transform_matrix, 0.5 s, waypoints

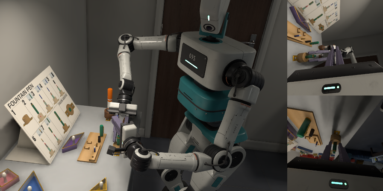R 469 8 50, 31 62 -72, -89 45 0, 29. L 501 48 184, 5 -100 0, 0 0 100, 6. Camera 779 943 782, -36 -82 -45, -93 37 7
right matrix: -0.322 -0.894 0.311 0.469 -0.643 0.448 0.621 0.008 -0.695 0.000 -0.719 0.050; gripper: 0.029
left matrix: 0.999 -0.001 0.048 0.501 0.048 -0.004 -0.999 0.048 0.001 1.000 -0.004 0.184; gripper: 0.006

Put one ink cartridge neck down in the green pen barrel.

right matrix: -0.326 -0.892 0.315 0.464 -0.641 0.453 0.619 -0.001 -0.695 0.000 -0.719 0.077
